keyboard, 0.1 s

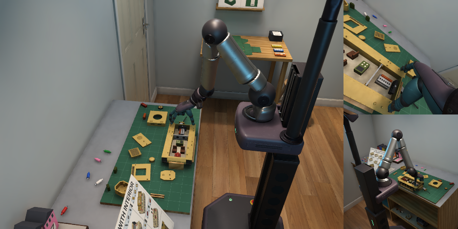R 58 914 1216, -1 100 -1, -99 -1 14, 96, tips 16 -11 123, 23 104 125, 6 106 125, -10 40 66, -22 39 59. Base. Camera 1010, 0 58 82, 100 0 0

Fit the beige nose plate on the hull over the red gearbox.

> a11 r3 s2 q3 x23
